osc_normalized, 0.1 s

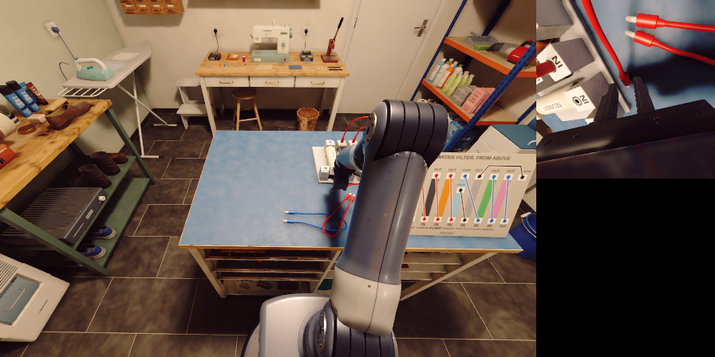R 589 -121 43, 32 -12 -94, -93 16 -34, 25. Base. Camera 21 155 692, 68 1 -74, 2 -100 0

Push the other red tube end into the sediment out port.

[0.008, -0.010, -0.026, 0.000, 0.000, 0.000, 0.54, 0.000, 0.000, 0.000]
